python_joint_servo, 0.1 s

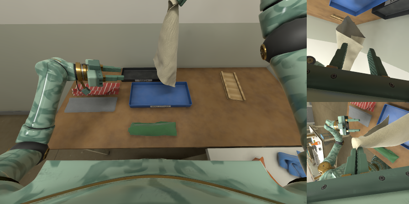R joints 96 15 -37 58 159 -143 -101, 544 -78 456, -19 69 -69, 45 -57 -69, 2. L joints 25 34 -8 117 108 -82 -13, 485 150 230, 37 -85 -38, 92 40 0, 45. Torso joints 324. Base. Head 0 58. Camera 140 0 546, 53 0 -85, 0 -100 0
right.servo_j([1.684, 0.268, -0.641, 1.013, 2.768, -2.493, -1.760])
right.gripper.move(0.002)
left.servo_j([0.440, 0.602, -0.133, 2.042, 1.885, -1.424, -0.218])
left.gripper.move(0.045)
torso.move(0.324)
base.move(0.000, 0.000, 0.000)
head.move(0.002, 1.012)

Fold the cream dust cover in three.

right.servo_j([1.712, 0.266, -0.682, 1.014, 2.790, -2.539, -1.838])
right.gripper.move(0.001)
left.servo_j([0.449, 0.604, -0.137, 2.026, 1.909, -1.434, -0.237])
head.move(0.003, 1.012)
